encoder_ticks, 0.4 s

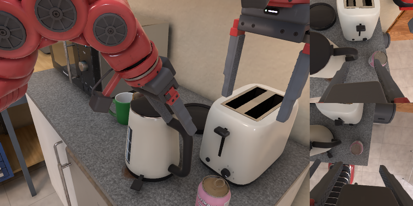R joints 62 36 -30 4 16 -38 4, 644 -305 323, 0 0 -100, 0 -100 0, 80. L joints -43 16 -4 25 -25 -39 30, 605 -192 237, 52 -11 -85, -2 -99 12, 54. Torso joints 854. Camera 331 -436 490, 57 65 -50, 76 -65 3
2752,2452,1703,2096,2229,1615,2098,80,1563,2225,2006,2330,1762,1608,2393,54,854

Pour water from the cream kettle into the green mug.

2753,2452,1702,2096,2229,1615,2098,80,1565,2199,2002,2322,1758,1633,2415,54,854
